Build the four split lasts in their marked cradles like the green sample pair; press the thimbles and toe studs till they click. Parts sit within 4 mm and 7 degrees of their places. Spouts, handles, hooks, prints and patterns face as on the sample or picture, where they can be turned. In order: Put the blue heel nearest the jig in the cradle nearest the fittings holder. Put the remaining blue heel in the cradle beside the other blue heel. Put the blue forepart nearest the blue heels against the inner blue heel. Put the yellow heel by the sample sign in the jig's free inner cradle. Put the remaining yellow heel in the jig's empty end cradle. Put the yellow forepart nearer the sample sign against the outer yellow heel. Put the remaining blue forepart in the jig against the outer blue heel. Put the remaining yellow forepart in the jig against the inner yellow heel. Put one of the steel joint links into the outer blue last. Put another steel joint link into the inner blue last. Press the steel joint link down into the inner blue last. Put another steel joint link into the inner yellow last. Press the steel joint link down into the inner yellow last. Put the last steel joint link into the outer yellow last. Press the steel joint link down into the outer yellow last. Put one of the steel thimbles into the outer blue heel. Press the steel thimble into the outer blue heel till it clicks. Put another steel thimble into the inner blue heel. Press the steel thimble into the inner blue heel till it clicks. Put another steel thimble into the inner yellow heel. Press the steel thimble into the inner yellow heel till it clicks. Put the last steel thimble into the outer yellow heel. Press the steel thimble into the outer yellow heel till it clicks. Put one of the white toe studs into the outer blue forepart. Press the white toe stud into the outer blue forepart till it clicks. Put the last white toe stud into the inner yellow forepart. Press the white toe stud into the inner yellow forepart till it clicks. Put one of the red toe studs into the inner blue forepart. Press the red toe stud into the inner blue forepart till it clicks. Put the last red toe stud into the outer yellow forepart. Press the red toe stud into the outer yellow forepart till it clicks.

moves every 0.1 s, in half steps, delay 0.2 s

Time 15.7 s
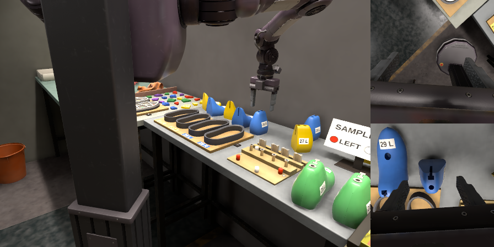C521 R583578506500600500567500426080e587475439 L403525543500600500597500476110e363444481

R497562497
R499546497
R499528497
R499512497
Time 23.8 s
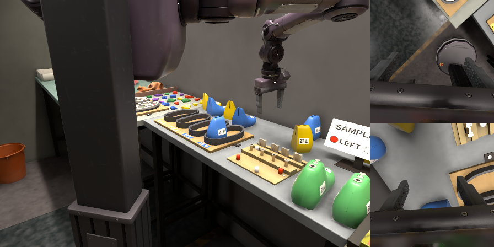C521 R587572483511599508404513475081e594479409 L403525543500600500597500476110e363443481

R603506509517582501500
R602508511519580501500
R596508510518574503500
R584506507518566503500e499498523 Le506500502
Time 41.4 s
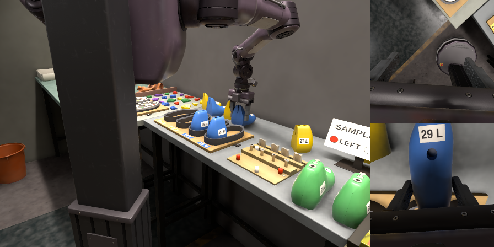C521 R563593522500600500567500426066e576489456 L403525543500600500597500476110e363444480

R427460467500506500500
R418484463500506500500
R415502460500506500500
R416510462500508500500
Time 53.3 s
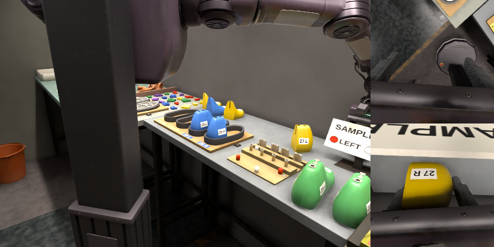C521 R653590447504600504431500572066e594488406 L403525543500600500597500476110e363444481

R425464570499484502500
R422468571500482500500
R421470569500480500500
R420472566500478500500e503494529
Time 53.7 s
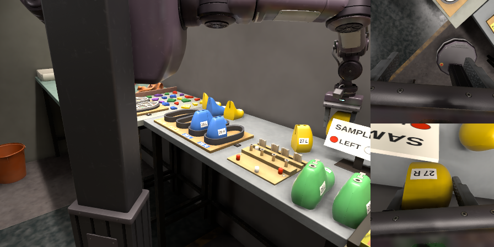C521 R637582462503600504423500563066e594485404 L403525543500600500597500476110e363444481

R417476563500476500500
R413478561499474502500
R412482558499472502500
R410484559500468500500
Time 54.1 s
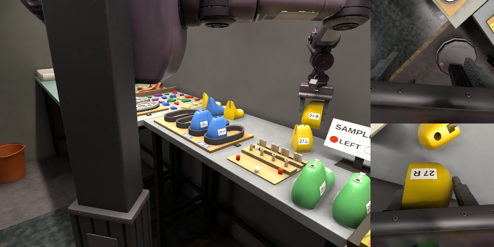C521 R620577477503600504413501550066e594484408 L403525543500600500597500476110e363444481

R409488557500466500500
R408490554500466500500
R405492551501464503500e491500557
R403494550501462503500e488496564
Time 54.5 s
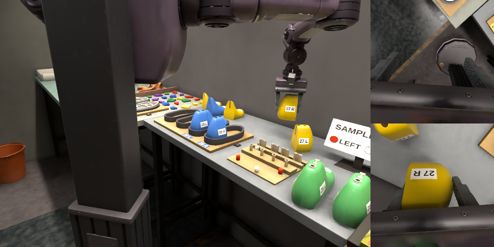C521 R601575490502600504404501528066e594485417 L403525543500600500597500476110e363444481

R405494551500462500500
R404496548500462500500
R405496549502464501500
R405496549502464501500
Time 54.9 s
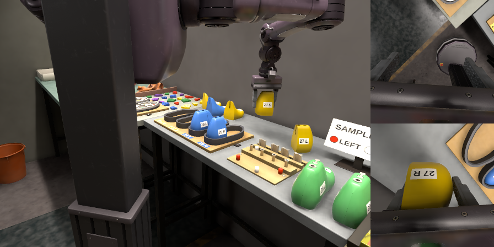C521 R580574502500600504400500500066e591485429 L403525543500600500597500476110e363444481

R404496546500464500500e464500576
R403498544500464500500e458488578
R403500539502466501500e455484575
R400502531502472501500
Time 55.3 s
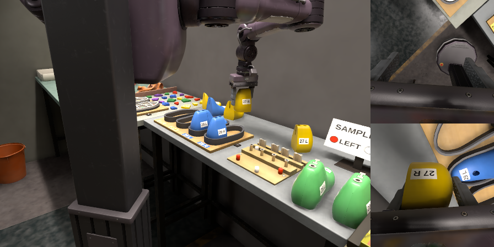C521 R560574513498600504404499472066e585486444 L403525543500600500597500476110e363444480

R397506524502476501500
R397512513502480501500
R397514506502484501500
R396518499502488501500e447514547
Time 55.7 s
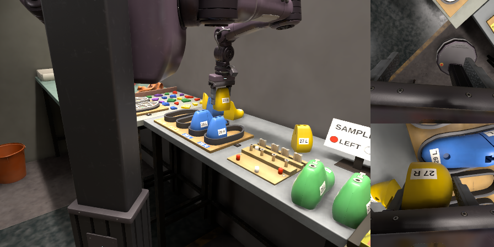C521 R537575521497600504413499451066e576484457 L403525543500600500597500476110e363444480

R399520492500492500500e444514546
R406520486500496500500e447520538
R417520485e452518532
R441514486
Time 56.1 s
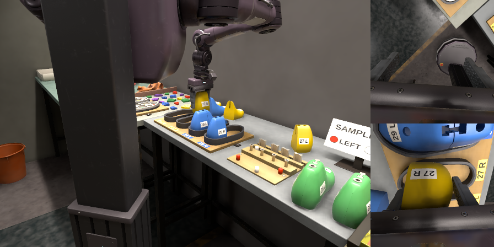C521 R515580522497600504418500443066e565488467 L402525543500600500597500476110e363444480

R465506490
R486500492
hold
hold
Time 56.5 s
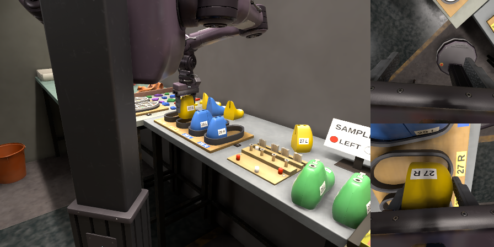C521 R501584520497600504418500443066e557491472 L402525543500600500597500476110e363444480

hold
hold
hold
R503498497
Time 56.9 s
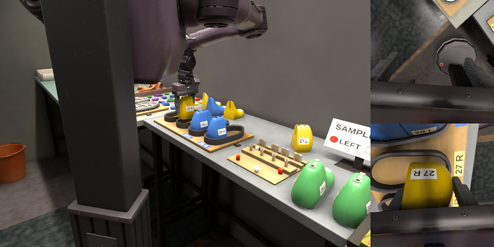C521 R500584519496600504418499443066e557491472 L403525543500600500597500476110e363444480

R506498496
hold
hold
hold
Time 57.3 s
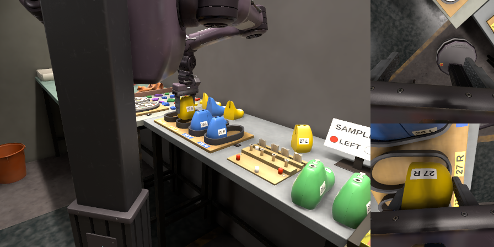C521 R501584519497600504418499443066e557491472 L402525543500600500597500476110e363444480

R501506498501498498500
R502516496
R502522496
R503524497
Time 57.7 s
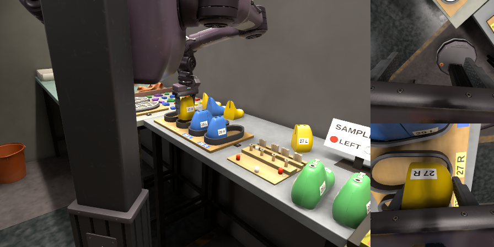C521 R501585519497600504419500442066e557491472 L402525543500600500597500476110e363444480

R503524497
R502524496
R502518496
R501510498
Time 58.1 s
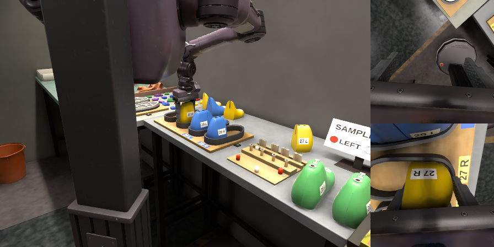C521 R501591519497600504419500442066e556494472 L402525543500600500597500476110e363444480

hold
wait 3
R502500496500500500515
hold
hold
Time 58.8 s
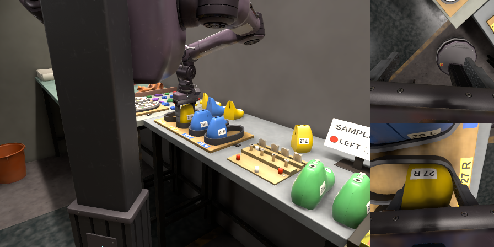C521 R501594519497600504419500442066e555496472 L402525543500600500597500476110e363444480

hold
hold
hold
hold
hold
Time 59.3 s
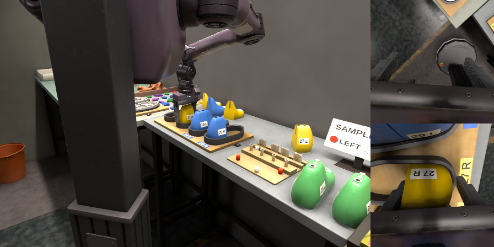C521 R501594519497600504419500442081e555496472 L402525543500600500597500476110e363444480

R502486496
R502472496
R501448498
R501430498498500499500e506460502
R502420496496500498500e495440511
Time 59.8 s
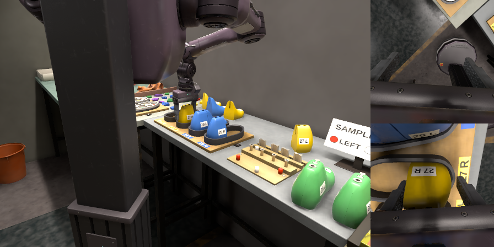C521 R501590519497600504419500442081e556495472 L402525543500600500597500476110e363444480

R502424496495500496500e489432511
R502442496495500496500e486446512
R502464496496500498500e489464506
R503484497e492480503
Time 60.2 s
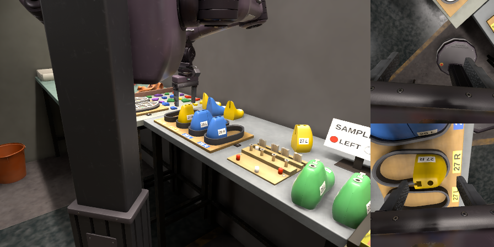C521 R501574519499600502419500442081e556483473 L402525543500600500597500476110e363444480

Re492496503
hold
hold
hold
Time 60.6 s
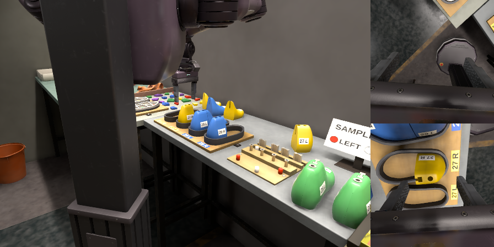C521 R501571519500600500419500442081e555478474 L402525543500600500597500476110e363444480

hold
B502503497
B507510489
B514521478
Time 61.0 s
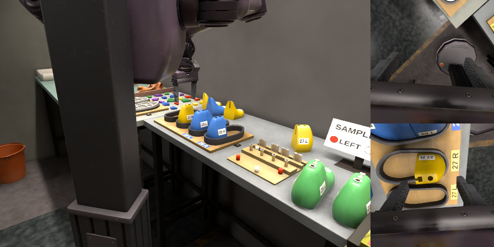C521 R501571519500600500419500442081e555478474 L402525543500600500597500476110e363444480

B521532467
B527541458
B532547452
B534550449
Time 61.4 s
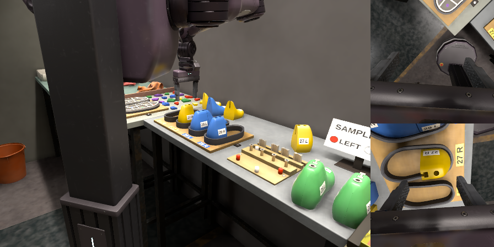C521 R502571524499600501414500449081e552478475 L406524556500600500595500468110e362444494

B534550448
B533547450
B530543454
B524536461
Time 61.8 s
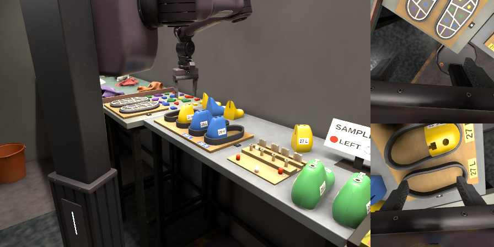C521 R502571538500600500407500462081e545478480 L412525584500600500589500454110e360444528

R503498493 B518527471
B511516483
B504506493
hold
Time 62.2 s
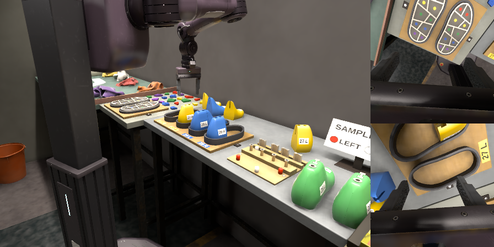C521 R505571546500600500404500473081e542478484 L420525602500600500583500445110e362444554

hold
hold
hold
hold
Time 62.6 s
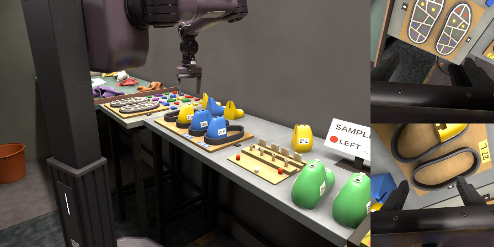C521 R506570544500600501404500473081e542478484 L421524600500600500583500444110e362444556

hold
hold
hold
hold
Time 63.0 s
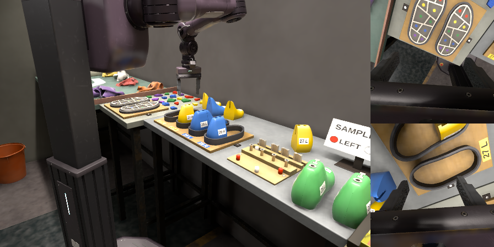C521 R505571546500600500404500473081e541478484 L421525602500600500583500444110e363444556

R509498489500496500500e501488498
R524500480500492500500e507478490
R544498462500486500500e526476465
R562498446500480500497
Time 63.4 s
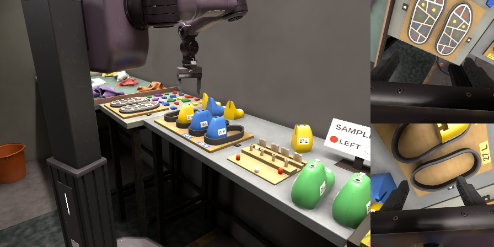C521 R507571544500600500404500471081e541477484 L421525602500600500583500444110e363444556

R576500434500474500500
R582500428500472500500
R584500429500472500500
R583502431500472500500e529490426
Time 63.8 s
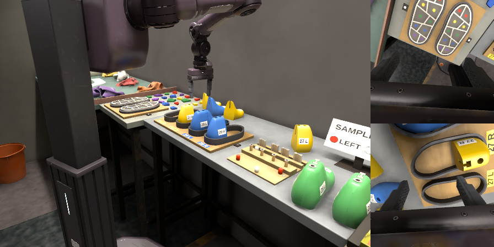C521 R521571532500600500410500456080e549473472 L421525602500600500583500444110e363444556

R582504430500472500500e522488427
R582506430500472500500
R582504430500472500500
R583504431501472498500
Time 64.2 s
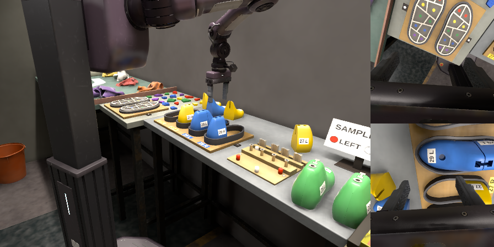C521 R540572517499600501422500438078e556471454 L421525602500600500583500444110e363444556

R582506430499472497500
R582504430498472499500
R582504430500472500500
R582504430500472500500
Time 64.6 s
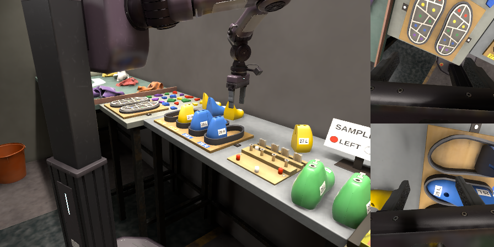C521 R558573503500600500437500423078e559472437 L421525601500600500583500444110e363444556

R582504430500472500500
R581504432499472497500e496516459
R581504432499472497500e496522464
R581504432500472500500e496514474
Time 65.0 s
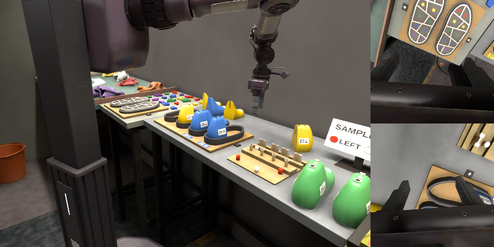C521 R576574488499600500454500411078e558474423 L421525602500600500583500444110e363444556

R582502430500472500500e496504483
R580498434501472498500
R575498436499474497500
R565498443498476499500
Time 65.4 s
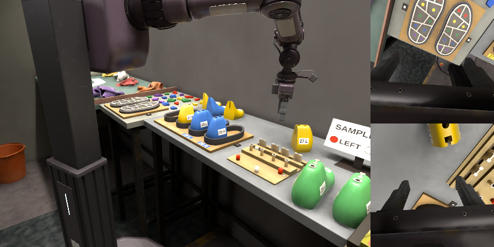C521 R595575473499600500474500403078e557477416 L421525601500600500583500444110e363444556

R546498459500482500500
R528498475501488498500
R512498488
hold
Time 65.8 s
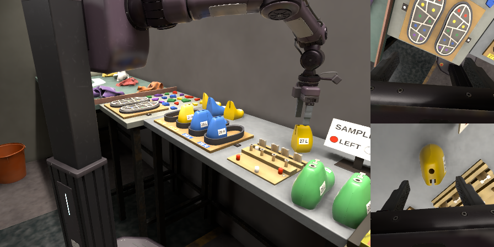C521 R608575462499600500489500401078e557478415 L422525601500600500583500444110e363444556

hold
hold
hold
R496496500
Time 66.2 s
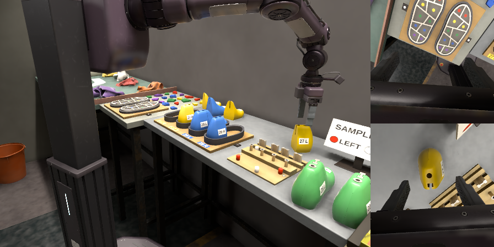C521 R609575461500600500491500400078e557478415 L421525601500600500583500444110e363444556

R495496502
hold
R496498500
hold
hold
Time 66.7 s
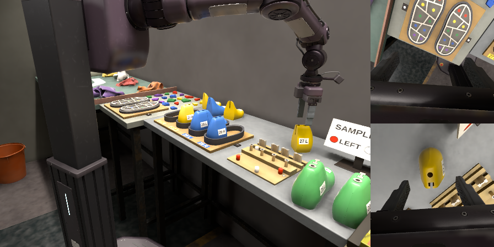C521 R609575462500600500491500400078e557478415 L421525601500600500583500444110e363444556

R496510498
R496526498e504514517
R497550501e505524524
R497570501
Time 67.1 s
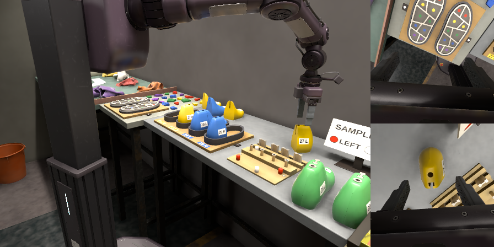C521 R608576462500600500491500400078e557478415 L421525601500600500583500444110e363444556

R498570499500500500500
R498560499
R496542498
R496526498
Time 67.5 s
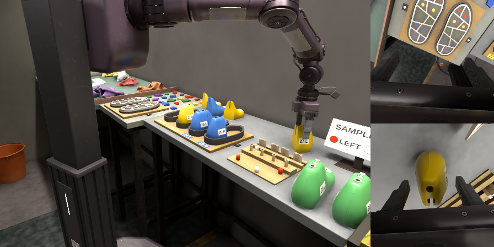C521 R608590462499600500491500400078e558483420 L422525601500600500583500444110e363444556

R496510498
hold
hold
R497498501500500500460
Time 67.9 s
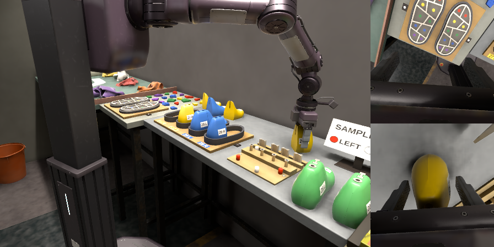C521 R608597462499600500491500400078e559486423 L421525601500600500583500444110e363444556

R497498501500500500460
R498498499500500500460
hold
hold
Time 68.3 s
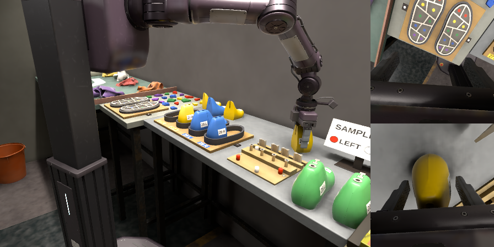C521 R608597462499600500491500400078e559486423 L421525601500600500583500444110e363444556

R496498498500500500460
R496498498500500500490
R496498498500500500490
R496498498500500500490
